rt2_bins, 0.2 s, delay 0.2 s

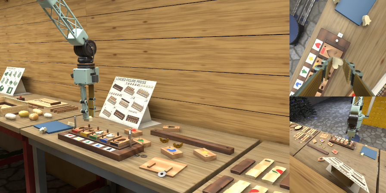R 860 127 965, 1 0 -100, 94 34 1, 40. Base. Camera -4 -1063 1306, 73 66 -17, 67 -74 -1

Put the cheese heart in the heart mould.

0 120 131 126 129 128 158 200 128 128 128
